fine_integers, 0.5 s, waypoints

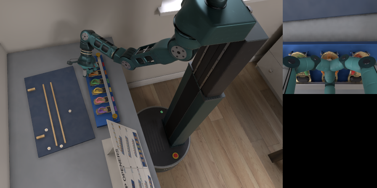R 455 -286 53, 0 0 -100, -45 -89 0, 0, tips 0 -7 135, 6 3 136, -6 4 136. Base. Camera 419 488 1135, -19 -46 -87, -97 24 9
45495,-28571,5347,-30551,7287,-48,0,0,-655,13498,580,335,13574,-616,356,13551,0,0,0

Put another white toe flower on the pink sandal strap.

49628,-21997,6830,-30441,7580,31,2588,0,-2113,13690,1835,1082,13671,-1772,1009,13635,0,0,3
